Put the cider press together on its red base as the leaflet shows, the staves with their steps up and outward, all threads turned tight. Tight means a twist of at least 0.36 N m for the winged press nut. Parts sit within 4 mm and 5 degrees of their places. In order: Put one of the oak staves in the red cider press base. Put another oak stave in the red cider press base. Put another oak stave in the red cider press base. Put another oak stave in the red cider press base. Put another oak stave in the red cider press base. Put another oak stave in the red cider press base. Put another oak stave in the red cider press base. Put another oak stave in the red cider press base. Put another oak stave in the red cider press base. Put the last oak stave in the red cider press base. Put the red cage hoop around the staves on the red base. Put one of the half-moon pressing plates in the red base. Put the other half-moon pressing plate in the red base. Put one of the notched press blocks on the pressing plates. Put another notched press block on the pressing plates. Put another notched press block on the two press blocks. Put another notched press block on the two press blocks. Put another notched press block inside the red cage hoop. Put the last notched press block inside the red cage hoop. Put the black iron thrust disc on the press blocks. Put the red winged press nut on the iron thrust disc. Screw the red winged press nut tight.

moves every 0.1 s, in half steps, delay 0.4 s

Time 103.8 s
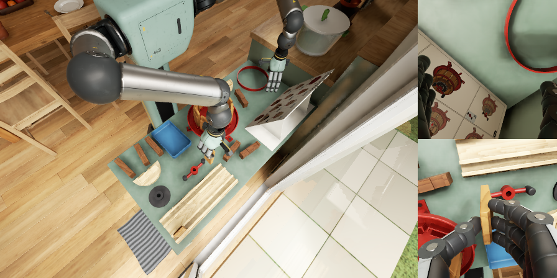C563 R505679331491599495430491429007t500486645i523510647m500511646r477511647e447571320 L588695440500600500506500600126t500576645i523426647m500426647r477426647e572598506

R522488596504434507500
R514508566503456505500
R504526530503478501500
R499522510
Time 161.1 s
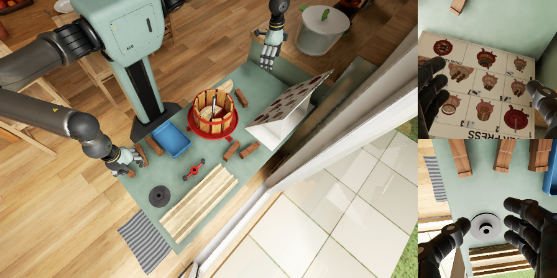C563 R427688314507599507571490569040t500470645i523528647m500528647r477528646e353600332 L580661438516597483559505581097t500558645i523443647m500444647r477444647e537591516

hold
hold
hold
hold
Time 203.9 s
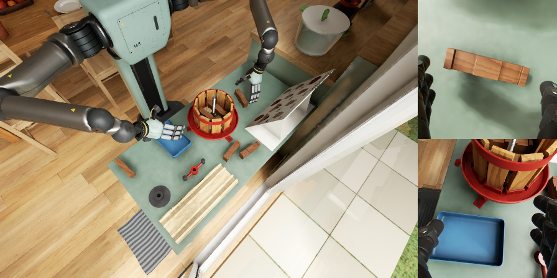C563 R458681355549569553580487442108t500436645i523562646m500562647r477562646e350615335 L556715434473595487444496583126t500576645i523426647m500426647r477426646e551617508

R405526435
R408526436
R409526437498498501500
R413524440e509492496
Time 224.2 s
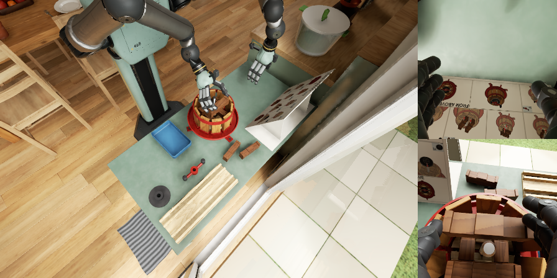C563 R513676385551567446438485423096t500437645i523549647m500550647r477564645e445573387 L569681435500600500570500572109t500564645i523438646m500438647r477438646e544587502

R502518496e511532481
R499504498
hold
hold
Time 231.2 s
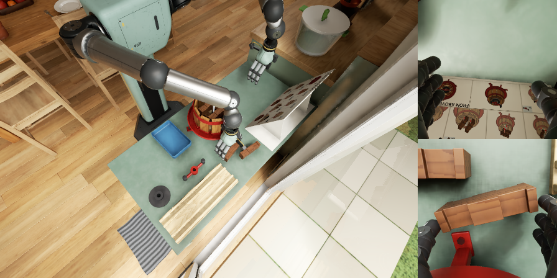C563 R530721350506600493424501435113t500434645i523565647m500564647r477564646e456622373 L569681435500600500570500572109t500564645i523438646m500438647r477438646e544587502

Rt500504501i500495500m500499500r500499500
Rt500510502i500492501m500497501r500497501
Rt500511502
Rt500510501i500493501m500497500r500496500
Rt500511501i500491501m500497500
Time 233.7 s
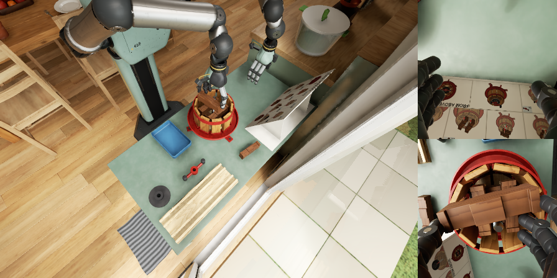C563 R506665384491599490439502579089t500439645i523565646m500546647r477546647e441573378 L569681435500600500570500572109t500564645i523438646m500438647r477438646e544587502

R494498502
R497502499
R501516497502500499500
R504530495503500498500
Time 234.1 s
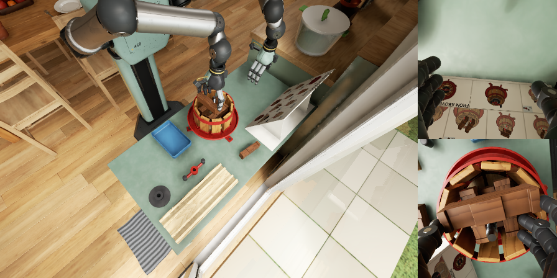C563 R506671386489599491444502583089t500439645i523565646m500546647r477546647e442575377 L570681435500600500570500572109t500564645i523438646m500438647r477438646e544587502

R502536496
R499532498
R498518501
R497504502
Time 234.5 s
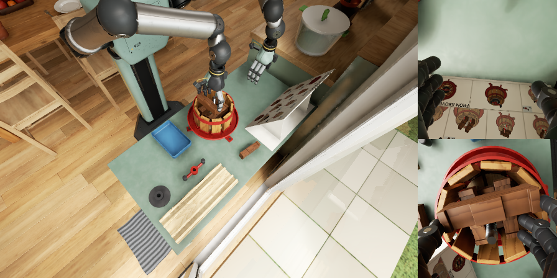C563 R506675385490599492444501583089t500439645i523565646m500546647r477546647e443578376 L569681435500600500570500572109t500564645i523438646m500438647r477438646e544587502

hold
hold
R497500499
R499502498
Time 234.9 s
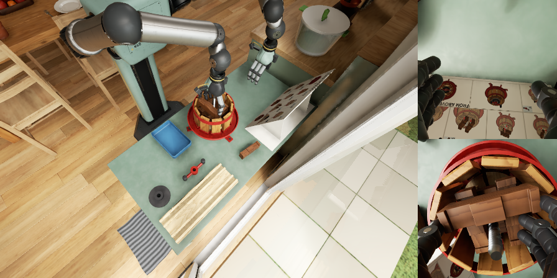C563 R507679385490599492444501583089t500439645i523565646m500546647r477546647e444581375 L569681435500600500570500572109t500564645i523438646m500438647r477438646e544587502

R499506498498498501500t500509501
R497506499
R497506499
R497506499i500483502
R496508501
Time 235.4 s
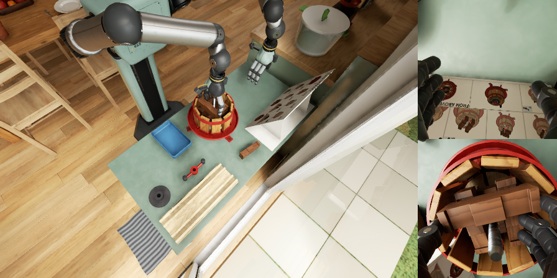C563 R507680385490599492444501583089t500439645i523565646m500546647r477546647e444581375 L569681435500600500570500572109t500564645i523438646m500438647r477438646e544587502

R496508501
R497506499
R498502501
Rt500510501i500485503
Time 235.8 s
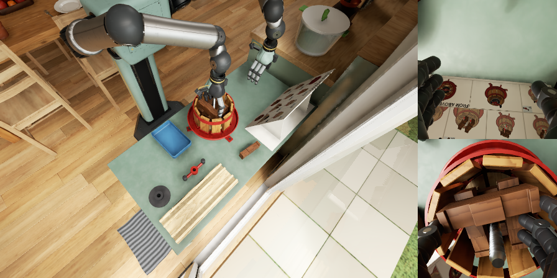C563 R507682385490599492443501582090t500438645i523565646m500546647r477546647e445582375 L569681435500600500570500572109t500564645i523438646m500438647r477438646e544587502

hold
Ri500483503
Rt500507501i500487502
Rt500502500i500496501
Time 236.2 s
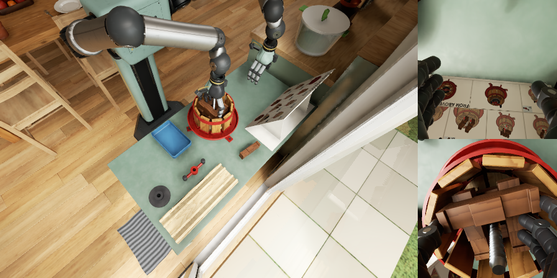C563 R507683385490599492443501582090t500438645i523565645m500546647r477546647e445583375 L569681435500600500570500572109t500564645i523438646m500438647r477438646e544587502

Rt500499500i500501500
Rm500501500r500501500
R497498499t500499500i500501500m500502500r500502500
Ri500501500
R497496499t500497500i500503500m500504500r500504500
R496484501t500494500i500505500m500509500r500509500
R496468501i500503501m500513500r500512500
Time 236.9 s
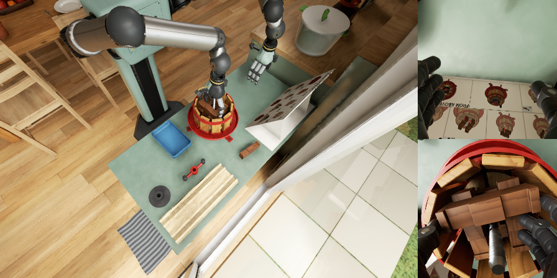C563 R507683385490599492443501582092t500437645i523567645m500546647r477546647e445583375 L569681435500600500570500572109t500564645i523438646m500438647r477438646e544587502

R497446499t500498500i500500501m500511500r500512500
R497430499t500503500i500497501m500507499
R496434501t500504500i500496500
R496450501t500503500i500496500
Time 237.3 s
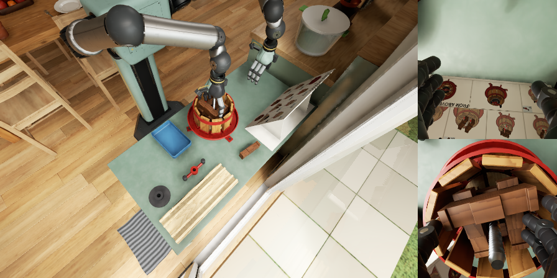C563 R507681385490599492443501582102t500433645i523571645m500553647r477552647e445582375 L570681435500600500570500572109t500564645i523438646m500438647r477438646e544587502

R497472499i500497500
Rt500501500i500498500
Ri500498500
Ri500497500
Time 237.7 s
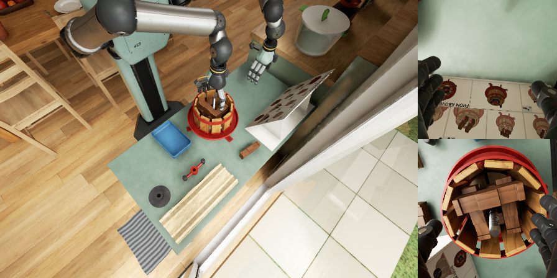C563 R507668385490599492443501582109t500435645i523568646m500562647r477562647e442576377 L569681435500600500570500572109t500564645i523438646m500438647r477438646e544587502

Ri500497500
hold
R488500493500508500500e497496499 L491494489499500498500t500503500i500497500m500497500r500497500
R479504478499522498500e484492486 L480488470496500498500t500506500i500493500m500493500r500493500
R463510457498540494500e469496460 L465480446492500495500t500508500i500492500m500492500r500492500
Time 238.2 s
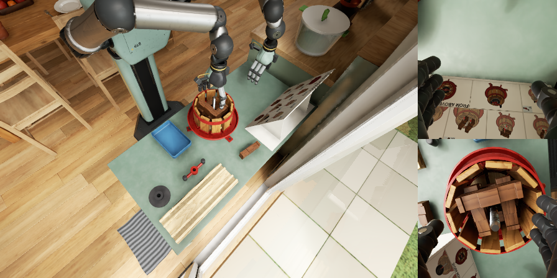C563 R507666385490599492443501582108t500436645i523564646m500562646r477562647e441574378 L569681435500600500570500572109t500564645i523438646m500438647r477438646e544587502

R444518439497560492500e454508432 L449472421490500492500
R434520428496572491500e445518419 L440464403489500490500
R431522423496576491500e439522420 L436464398486500490500
R432520425497574492500 L437464400486500490500
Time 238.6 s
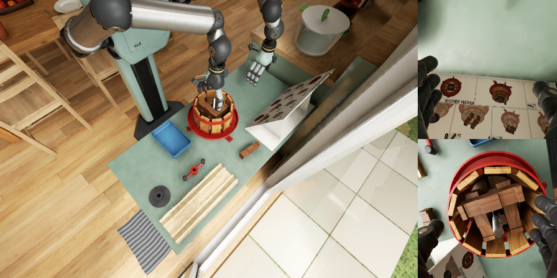C563 R504667382490599492453502588108t500437645i523562646m500562646r477562647e439573377 L567679431501600498570501572118t500568645i523433646m500433647r477433646e544586501

R433520429498576494500 L439466402486500493500
R433520429498574494500 L443470401486500493500
R432524428498574494500 L449474395487500492500e470486421
R432526425498576494500 L456480388486500490500e465490413
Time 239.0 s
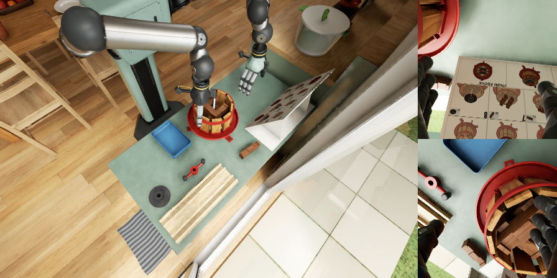C563 R490672366493600494506506600108t500437645i523562646m500562646r477562647e427575360 L555672410508599489570502572126t500573645i523429646m500429647r477429646e541582491

R433530426498576494500 L465488384486500490500e467502412
R433536426500576493500 L480500384486500493500e468516411
R434540428501576494500 L494512387486500493500e468526414
R434546428502576496500 L508532399487500492500
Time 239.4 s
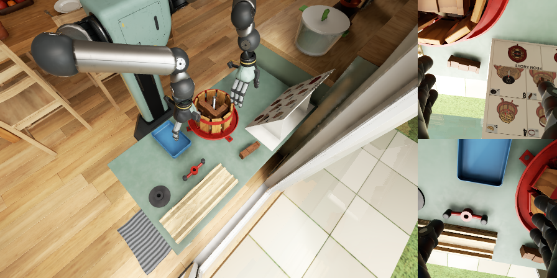C563 R476677350495600497559506580108t500437645i523562646m500562646r477562647e411581346 L543666386514597480570505571126t500573645i523429646m500429647r477429646e536579476

R435550430501574497500e441542476 L522552419490500492500
R444548439501564497500e453536483 L532566443491500494500
R461534458501546497500 L539572465
R476522478499528498500 L545574481495500496500
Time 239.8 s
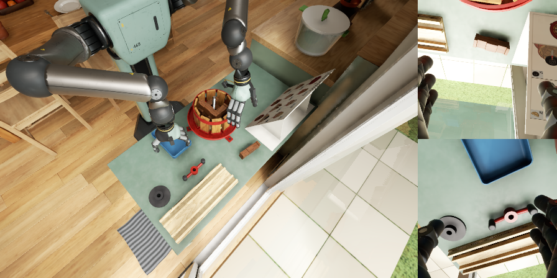C563 R462685333498600499594502534108t500437645i523562646m500562646r477562647e395590337 L540668361520594471570507571126t500573645i523429646m500429647r477429646e529581457

R491506494 L543574486495500496500
L540574488
R499496503500500500500 L537572488496500498500
R501498502 L531570492
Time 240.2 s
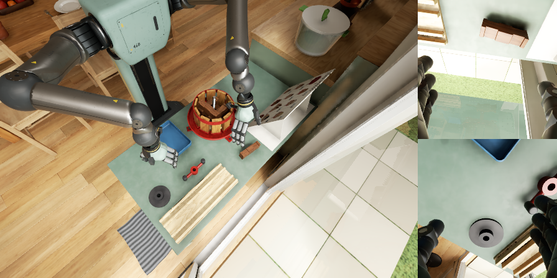C563 R451695321500600501600500492108t500437645i523562646m500562646r477562647e383598333 L547683348523592467570508571126t500573645i523429646m500429647r477429646e526592445

L521568499
L511556502
L507548507
L504534507
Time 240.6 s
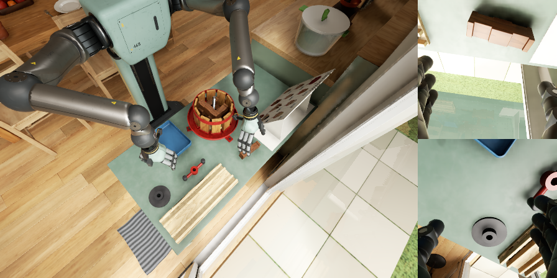C563 R451695320500600500599500490108t500437645i523562646m500562646r477562647e382599333 L555699344525590465570508571126t500573645i523429646m500429647r477429646e527605440

hold
hold
hold
L499498503
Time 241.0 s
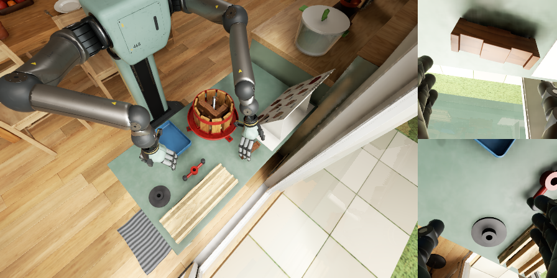C563 R451696320500600500599500490108t500437645i523562646m500562646r477562647e382599333 L558712344525590465570508571126t500573645i523429646m500429647r477429646e527614438

hold
hold
R503498505
hold
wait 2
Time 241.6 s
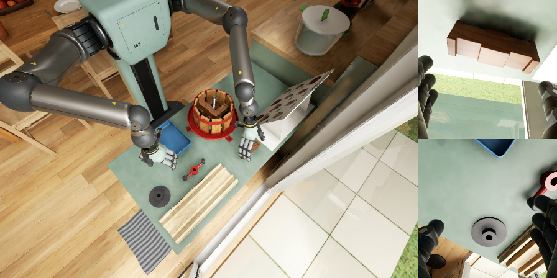C563 R451695320500600500599500490108t500437645i523562646m500562646r477562647e382599333 L558713344525590465570508571126t500573645i523429646m500429647r477429646e527616438

L501512504
L502528506498502501500
L502534506
L503526505
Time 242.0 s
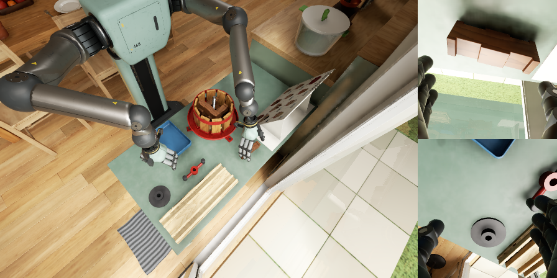C563 R451696321500600500599500490108t500437645i523562646m500562646r477562647e382599333 L558713344525590465570508571126t500573645i523429646m500429647r477429646e527616438

L499516503
L499502503500500500500
hold
hold
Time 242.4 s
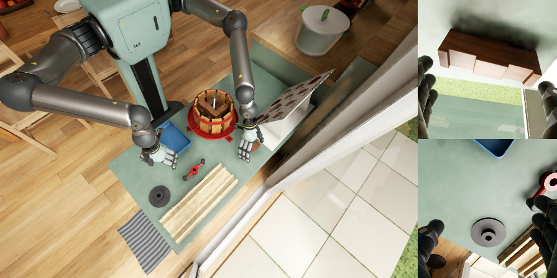C563 R451696321500600500599500490108t500437645i523562646m500562646r477562647e382599333 L558719345524590464571509570126t500573645i523429646m500429647r477429646e528619438

Lt500497500i500503500m500502500r500502500
L499496503t500493500i500506500m500505500r500506500
L498498504t500490500i500509500m500508500r500509500
L498500504500498500500t500489500i500510500m500510500r500510500
Lt500491500i500511500m500511500r500510500
Lt500505500i500501501m500511500r500505500
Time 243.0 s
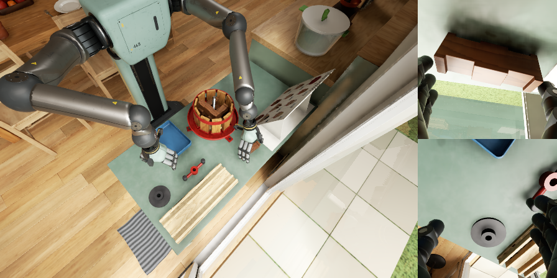C563 R451696321500600500599500490108t500437645i523562646m500562646r477562647e382599333 L558720345524590464571509570125t500572645i523430646m500430647r477430646e528621438

Lm500505500r500505500
Lt500501501i500504501m500499500r500501500
Lt500493501i500506501m500499500r500502500
Lt500489502i500507501m500502501r500503501
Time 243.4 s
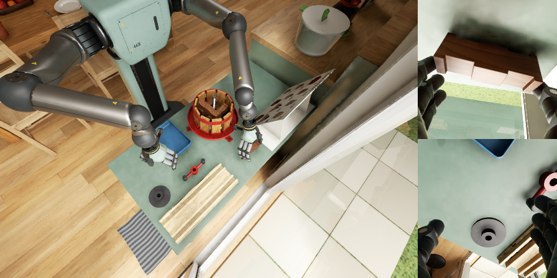C563 R451696321500600500599500490108t500437645i523562646m500562646r477562647e382599333 L558720345524590465570509571104t500564644i523437645m500443647r477443646e527621438

Lt500489502i500507501m500503500
Lt500490502i500509502m500504501r500504501
L499494503500502500500i500511502m500503500
L498472501503508501500t500489501i500514501m500504500r500504500
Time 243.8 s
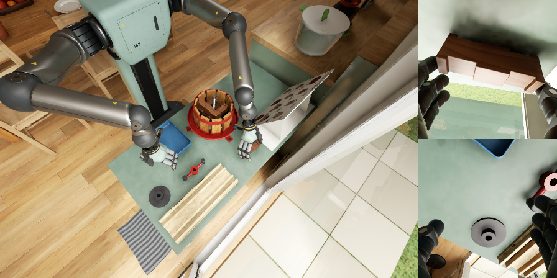C563 R451696321500600500599500490108t500437645i523562646m500562646r477562647e382599333 L558720345524590465570509571104t500567645i523438646m500445647r477445646e527621438

L496446498504514499500
L492410495506524501500m500503500r500503500
L491386497508532502500e494446502
L489374502508536502500e491442501
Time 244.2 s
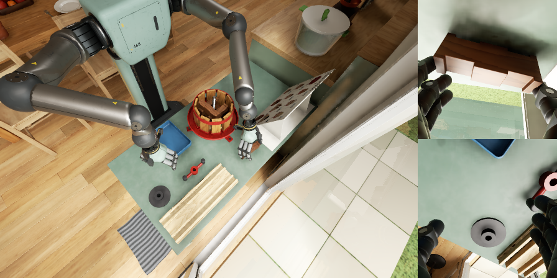C563 R451696321500600500599500490108t500437645i523562646m500562646r477562647e382599333 L558720345524590464570509570097t500564646i523436646m500449647r477449647e527621438

L484374508508538502500
L471382528508542502500
L457392547508546502500
L445408566507546503500
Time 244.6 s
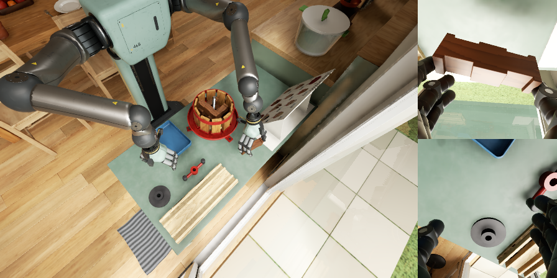C563 R451696321500600500599500490108t500437645i523562646m500562646r477562647e382599333 L557703344518592465581506558093t500563645i523436645m500452647r477452647e527611439

L436420577505544504500
L433430584505544504500e514440572
L431432585502546503500e509442576
L431442588501546504500
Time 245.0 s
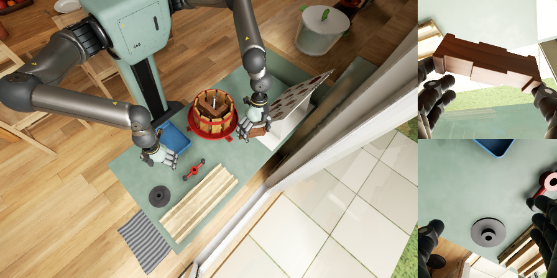C563 R451696321500600501599500490108t500437645i523562646m500562646r477562647e382599333 L551677348506594466595504530092t500563645i523436645m500453647r477452647e528594446

L427450590501548504500
L427466593499548506500
L426490591497550507500
L437534576494546506500t500491501i500516502e524514556
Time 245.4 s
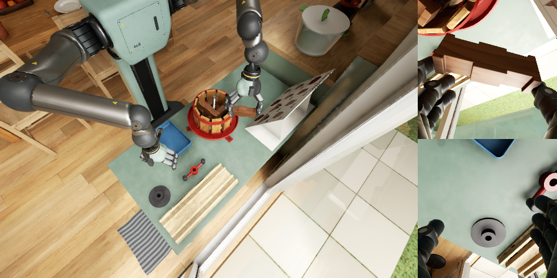C563 R451696321500600501599500490108t500437645i523562646m500562646r477562647e382599333 L536661366494595468600505496092t500563645i523436645m500453647r477452647e532580464

L453572557494540506500
L475576531496528505500
L490558511497516502500
L498532504
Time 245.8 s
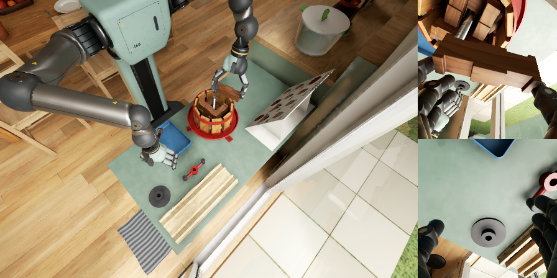C563 R451695321500600501599500490108t500437645i523562646m500562646r477562647e382599333 L520654385480594471592508461092t500563645i523436645m500453647r477452647e536575483

L498508504500502500500
hold
hold
L499516498499496503500
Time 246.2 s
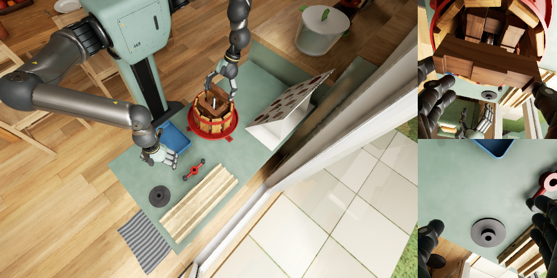C563 R452696321500600500599500490108t500437645i523562646m500562646r477562647e382599333 L513668392471592473581508441093t500563645i523436645m500453647r477452647e541582487

L499536496499494506500
L501540497
L500534500
L498520504
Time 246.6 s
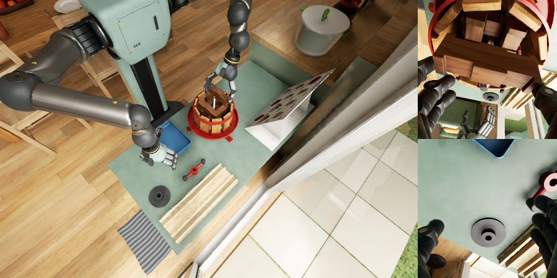C563 R451695321500600500599500490108t500437645i523562646m500562646r477562647e382599333 L513669393471592473580508441093t500563645i523436645m500453647r477452647e541582487

L498506504i500517503
hold
hold
hold
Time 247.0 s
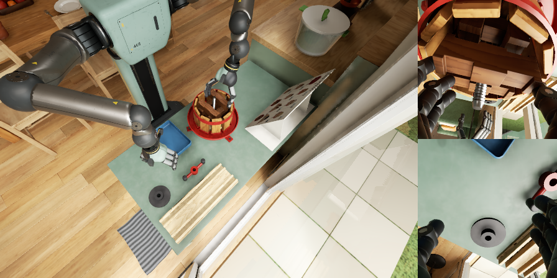C563 R452696321500600500599500490108t500437645i523562646m500562646r477562647e382599333 L513678391469591472581510443093t500563645i523436645m500453647r477452647e543587485

hold
L499500503
L499504503
L498508501e499502496
L498510501e499500496
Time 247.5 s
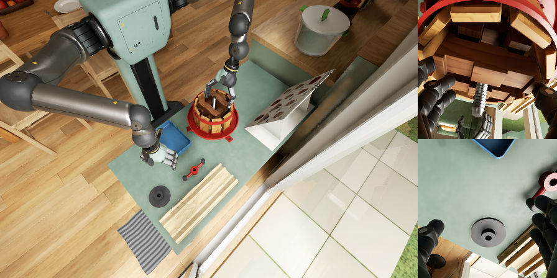C563 R451695321500600500599500490108t500437645i523562646m500562646r477562647e382599333 L513679392470591472581510443093t500563645i523437646m500453647r477452647e543588485

L499510503
L499508503
L499506503
L498502501
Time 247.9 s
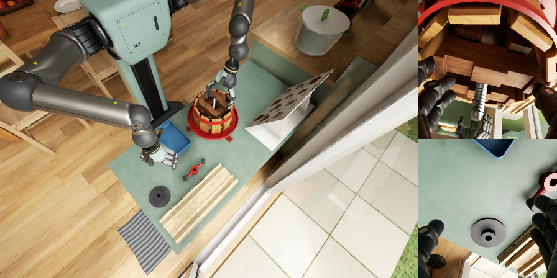C563 R451696321500600500599500490108t500437645i523562646m500562646r477562647e382599333 L513681392470591472581510443093t500563645i523437646m500453647r477452647e543588484

Li500515502
hold
hold
Lt500495501i500508501
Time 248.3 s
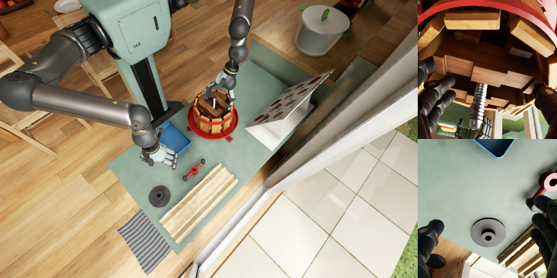C563 R451695321500600500599500490108t500437645i523562646m500562646r477562647e382599333 L513682392470591472581509443093t500563645i523437646m500453647r477452647e543589484

L499498503t500501500i500501500
Li500499500m500499500r500499500
Lt500501500
Li500499500m500498500r500498500
L498496501t500501500m500498500r500498500
L498486501t500505500i500496501m500494500r500494500
L499474503t500504500m500490500r500489500
L498466504t500500501i500498500m500489499r500489499
L499466503t500496500i500502500m500492499
L499478503i500503500r500496499
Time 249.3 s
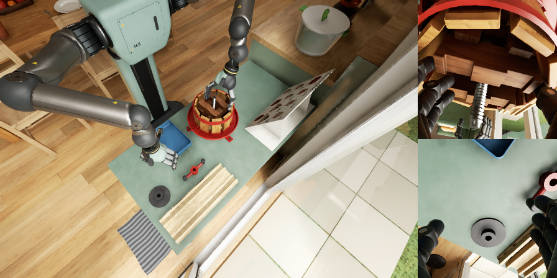C563 R451695321500600500599500490108t500437645i523562646m500562646r477562647e382599333 L513681392470591472581510443097t500566644i523434645m500451647r477451648e543589484

Lt500497500i500503501
Li500503500
Li500503500m500499500
R498500501500502500500t500501500i500497500m500498500r500499499 L501498504500498500500i500503500
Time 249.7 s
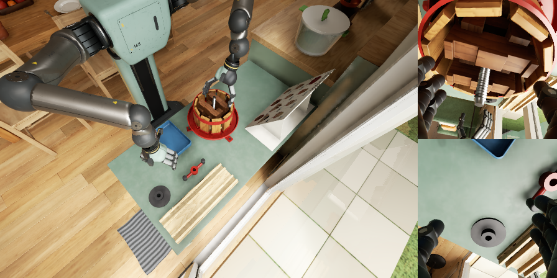C563 R451695321500600500599500490108t500437645i523562646m500562646r477562647e382599333 L513675392470591472581509443109t500566645i523432646m500440647r477440647e543586486

R497506492500512500500t500505500i500494500m500494500r500496499 L512494518503494501500i500502500
R496514479500526500500t500508500i500491500m500491500r500493500 L528492536508488497500
R493524464498544501500t500510500i500490500m500490500r500491500 L549496561514480496500i500501500e497488533
R491532453498558501500t500509500i500489500m500489500r500489500 L566504579520474494500e499492543
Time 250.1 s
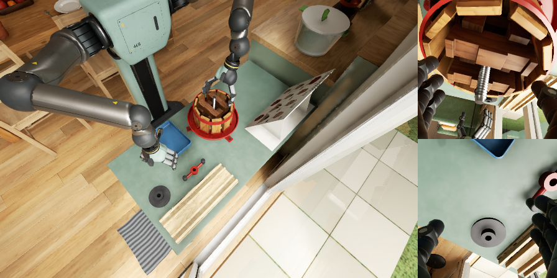C563 R451696321500600500599500490108t500437645i523562646m500562646r477562647e382599333 L513675392470591472581510443108t500564645i523436646m500438647r477438647e542586486

R490538447499564498500t500507500i500489500m500489500r500489500 L570514586521472491500e509514544
R490540444499566498500t500506500i500489500m500489500r500489500 L571524587521472491500e513524542
R489540443500568500500t500507500i500494500m500495500r500489500 L571536587521470491500e514534541
R489540443499568498500t500508500i500495500m500495500r500495500 L570542586520470490500
